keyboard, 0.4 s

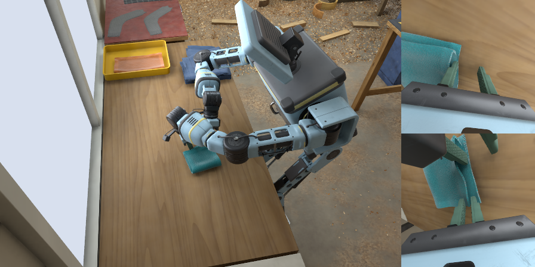R 38 1163 970, -5 87 -49, -30 46 84, 13. L -54 1176 968, 22 97 9, -34 -1 94, 43. Base. Camera 1198, 0 75 66, 100 0 0

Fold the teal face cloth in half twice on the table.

R> a2 r1 w6 i12 j4 z16
